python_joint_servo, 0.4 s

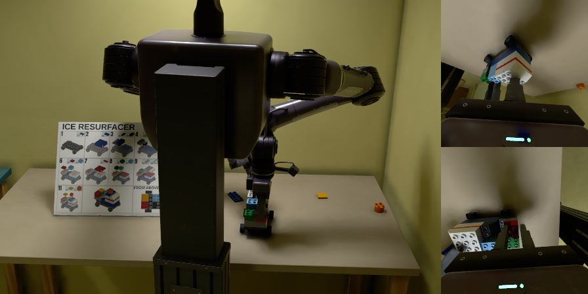R joints 75 33 -119 131 -69 -34 91, 217 -115 82, 0 0 -100, -100 -7 0, 25. L joints 70 19 -99 93 -57 11 30, 329 -83 116, -37 -44 -82, 76 -65 0, 0. Torso joints 810. Base. Camera -1221 -322 852, 91 21 -36, 22 -97 0
right.servo_j([1.302, 0.569, -2.076, 2.282, -1.198, -0.592, 1.586])
right.gripper.move(0.025)
left.servo_j([1.221, 0.332, -1.722, 1.618, -0.997, 0.186, 0.528])
left.gripper.move(0.000)
torso.move(0.810)
base.move(0.000, 0.000, 0.000)

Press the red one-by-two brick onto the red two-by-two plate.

right.servo_j([1.404, 0.664, -2.005, 2.348, -1.262, -0.472, 1.554])
right.gripper.move(0.050)
left.servo_j([1.253, 0.341, -1.698, 1.649, -1.035, 0.198, 0.557])
left.gripper.move(0.001)
